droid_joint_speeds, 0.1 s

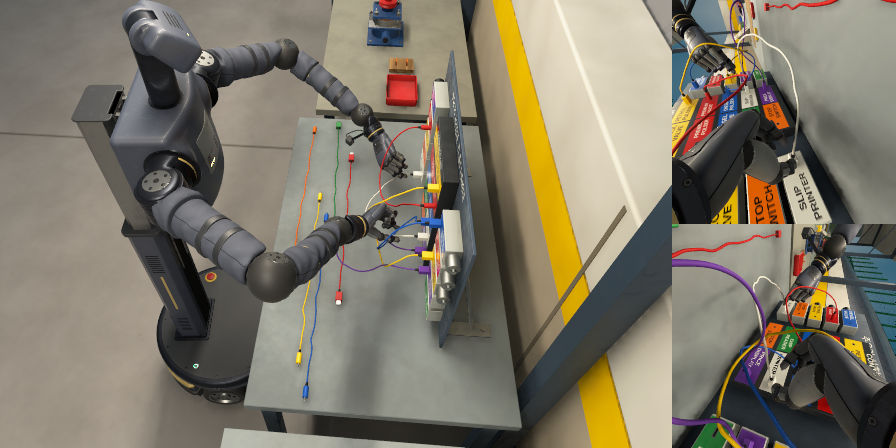R joints 97 44 -127 110 -9 -25 39, 601 -119 166, 82 -7 -57, 9 100 0, 14, tips 14 26 124, 15 67 126, 6 43 74, -10 40 66, -21 39 60. L joints 67 49 -94 79 -29 16 32, 662 195 85, 81 -11 -58, 15 99 1, 13, tips 15 -27 124, 15 -67 125, 6 -44 74, -10 -40 66, -22 -39 60. Torso joints 735. Base. Camera 435 -960 1260, 0 62 -78, 100 -1 0

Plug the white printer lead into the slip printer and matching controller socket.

[0.05, 0.05, -0.03, 0.09, 0.02, -0.03, -0.03, 0.85, 0.000, 0.000, 0.000, 0.000, 0.000, 0.000, 0.000, 0.000, 0.000, 0.000, 0.000, 0.000, 0.000, 0.000, 0.000, 0.00, 0.00, 0.00, 0.00, 0.00, 0.00, 0.00, 0.86, 0.000, 0.000, 0.000, 0.000, 0.000, 0.000, 0.000, 0.000, 0.000, 0.000, 0.000, 0.000, 0.000, 0.000, 0.000, 0.000, 0.000, 0.000, 0.00]
